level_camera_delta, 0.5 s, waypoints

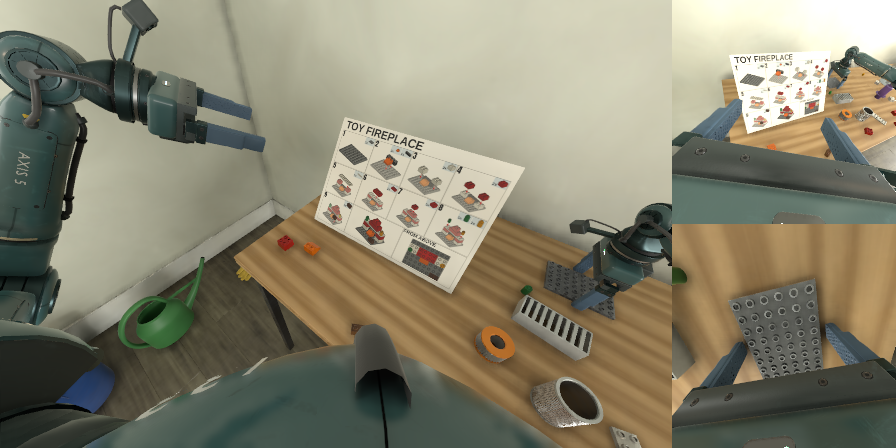R 576 487 282, 0 100 0, 61 0 80, 110. L -138 149 369, 82 43 37, 39 3 -92, 110. Base. Camera 499, 0 71 71, 100 0 0

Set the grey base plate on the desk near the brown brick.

R500500500500500500475 L500500500 B500500500
